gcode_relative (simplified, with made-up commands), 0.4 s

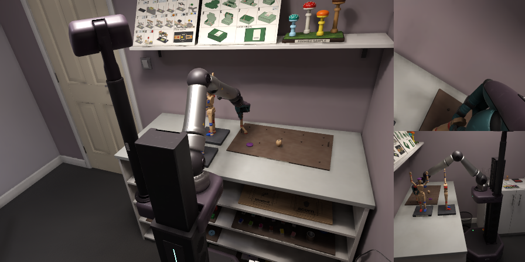R 728 -23 124, 7 -3 -100, 99 -13 8, 0, tips 14 37 124, 17 55 126, 7 45 63, -11 43 56, -22 42 51. Base. Camera -644 -398 859, 78 39 -50, 39 -91 -10

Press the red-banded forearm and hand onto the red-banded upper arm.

G91 G1 X0.7 Y0.0 Z4.6 A0.0 B0.0 C0.0 S7.3
M100 (thumb) -1.2 -13.0 1.7
M100 (index) -1.3 13.9 1.6
M100 (middle) 0.0 -0.5 2.5
M100 (ring) 0.1 -0.6 1.1
M100 (little) 0.3 -1.0 1.1
